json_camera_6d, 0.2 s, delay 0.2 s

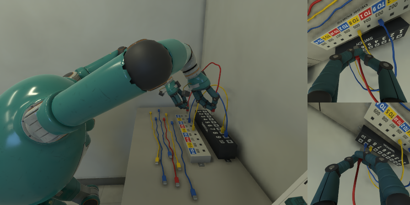R 225 12 661, 55 77 33, -51 0 86, 0, tips 0 -9 144, 12 -2 142, -12 14 147. L 159 17 849, 59 78 20, 41 -50 76, 0, tips 0 9 144, 12 2 142, -12 -14 147. Base. Camera 479, -1 -94 -33
{"right": {"position": [0.225, 0.012, 0.661], "rotation": [-0.656, 0.642, -0.395, -0.514, 0.003, 0.858], "gripper": 0.000, "thumb": [0.000, -0.009, 0.144], "index": [0.012, -0.002, 0.142], "middle": [-0.012, 0.014, 0.147]}, "left": {"position": [0.159, 0.017, 0.849], "rotation": [-0.699, 0.367, 0.614, 0.406, -0.503, 0.763], "gripper": 0.000, "thumb": [0.000, 0.009, 0.144], "index": [0.012, 0.002, 0.142], "middle": [-0.012, -0.014, 0.147]}, "base": [0.000, 0.000, 0.000]}

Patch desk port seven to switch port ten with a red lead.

{"right": {"position": [0.279, 0.073, 0.689], "rotation": [-0.658, 0.689, -0.303, -0.449, -0.037, 0.893], "gripper": 0.000, "thumb": [0.000, 0.008, 0.135], "index": [0.012, -0.009, 0.138], "middle": [-0.012, -0.010, 0.135]}, "left": {"position": [0.164, 0.015, 0.843], "rotation": [-0.692, 0.412, 0.592, 0.376, -0.495, 0.783], "gripper": 0.000, "thumb": [0.000, 0.000, 0.140], "index": [0.012, 0.003, 0.141], "middle": [-0.012, 0.005, 0.139]}, "base": [0.000, 0.000, 0.000]}
